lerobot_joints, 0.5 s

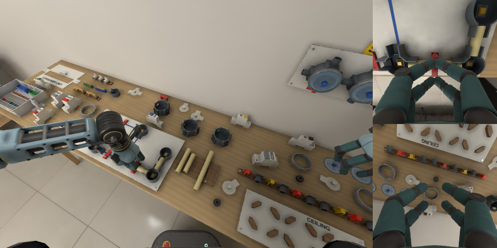R joints 94 110 -89 128 92 -95 -62, 299 -437 1073, -1 0 -100, 17 99 0, 23, tips 19 -19 131, 19 20 131, -19 20 131, -19 -20 131. L joints 70 58 -94 121 -110 78 -51, 380 199 917, 0 0 -100, -43 -90 0, 0, tips 19 7 129, 19 -5 130, -19 -6 130, -19 5 131. Torso joints 783. Base. Head 0 52. Camera 128 -1 1476, 61 0 -79, 0 -100 0
{"right_j1.pos": 94.1, "right_j2.pos": 110.3, "right_j3.pos": -88.8, "right_j4.pos": 128.1, "right_j5.pos": 92.2, "right_j6.pos": -95.1, "right_j7.pos": -62.3, "right_grip.pos": 20, "right_thumb_x.pos": 18.9, "right_thumb_y.pos": -19.4, "right_thumb_z.pos": 130.7, "right_index_x.pos": 18.6, "right_index_y.pos": 19.7, "right_index_z.pos": 131.2, "right_middle_x.pos": -18.6, "right_middle_y.pos": 19.6, "right_middle_z.pos": 131.0, "right_ring_x.pos": -18.6, "right_ring_y.pos": -20.0, "right_ring_z.pos": 131.3, "left_j1.pos": 69.9, "left_j2.pos": 58.3, "left_j3.pos": -93.7, "left_j4.pos": 120.5, "left_j5.pos": -110.4, "left_j6.pos": 77.6, "left_j7.pos": -50.6, "left_grip.pos": 0, "left_thumb_x.pos": 18.8, "left_thumb_y.pos": 6.7, "left_thumb_z.pos": 129.3, "left_index_x.pos": 18.6, "left_index_y.pos": -4.9, "left_index_z.pos": 130.3, "left_middle_x.pos": -18.6, "left_middle_y.pos": -6.3, "left_middle_z.pos": 130.2, "left_ring_x.pos": -18.6, "left_ring_y.pos": 5.1, "left_ring_z.pos": 130.7, "t1.pos": 782.9, "forward.pos": 0.0, "left.pos": 0.0, "turn_left.pos": 0.0, "pan.pos": -0.1, "tilt.pos": 52.1}

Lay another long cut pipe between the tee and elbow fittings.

{"right_j1.pos": 94.1, "right_j2.pos": 110.3, "right_j3.pos": -88.8, "right_j4.pos": 128.0, "right_j5.pos": 92.2, "right_j6.pos": -95.0, "right_j7.pos": -62.4, "right_grip.pos": 21, "right_thumb_x.pos": 18.9, "right_thumb_y.pos": -18.6, "right_thumb_z.pos": 130.4, "right_index_x.pos": 18.6, "right_index_y.pos": 20.0, "right_index_z.pos": 131.2, "right_middle_x.pos": -18.6, "right_middle_y.pos": 20.0, "right_middle_z.pos": 130.9, "right_ring_x.pos": -18.6, "right_ring_y.pos": -19.7, "right_ring_z.pos": 130.6, "left_j1.pos": 75.8, "left_j2.pos": 41.7, "left_j3.pos": -88.8, "left_j4.pos": 116.2, "left_j5.pos": -103.5, "left_j6.pos": 87.4, "left_j7.pos": -40.7, "left_grip.pos": 17, "left_thumb_x.pos": 18.8, "left_thumb_y.pos": 17.7, "left_thumb_z.pos": 131.3, "left_index_x.pos": 18.6, "left_index_y.pos": -17.9, "left_index_z.pos": 131.2, "left_middle_x.pos": -18.6, "left_middle_y.pos": -16.6, "left_middle_z.pos": 130.5, "left_ring_x.pos": -18.6, "left_ring_y.pos": 18.1, "left_ring_z.pos": 131.7, "t1.pos": 783.0, "forward.pos": 0.0, "left.pos": 0.0, "turn_left.pos": 0.0, "pan.pos": -0.1, "tilt.pos": 52.1}
